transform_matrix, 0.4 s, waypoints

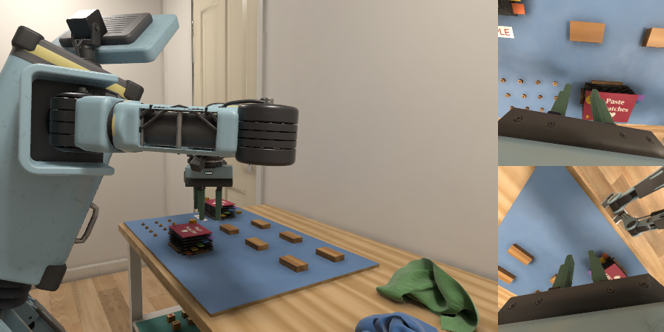R 340 -181 143, 0 0 -100, -86 51 0, 28. L 420 65 105, 0 0 -100, -16 -99 0, 36. Base. Camera -22 -947 358, 52 85 -11, 85 -53 1
right matrix: -0.513 -0.858 0.001 0.340 -0.858 0.513 -0.001 -0.181 0.000 -0.001 -1.000 0.143; gripper: 0.028
left matrix: 0.986 -0.164 0.004 0.420 -0.164 -0.987 -0.002 0.065 0.004 0.001 -1.000 0.105; gripper: 0.036
base: 0.000 0.000 0.000

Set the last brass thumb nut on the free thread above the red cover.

right matrix: -0.513 -0.858 0.000 0.341 -0.858 0.513 -0.001 -0.181 0.001 0.000 -1.000 0.142
left matrix: 0.978 0.207 0.005 0.548 0.207 -0.978 0.012 0.158 0.007 -0.011 -1.000 0.101
